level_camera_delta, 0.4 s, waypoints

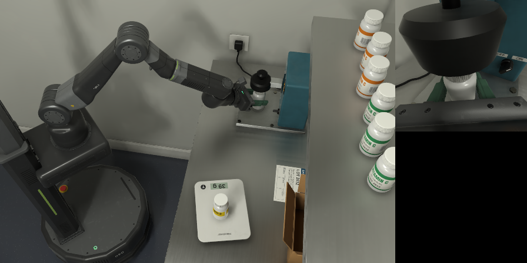R 217 1214 1065, 85 42 31, 35 0 -94, 49. Camera 1278, -2 80 60, 100 3 0

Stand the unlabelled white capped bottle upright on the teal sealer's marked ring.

R500505500500500500496
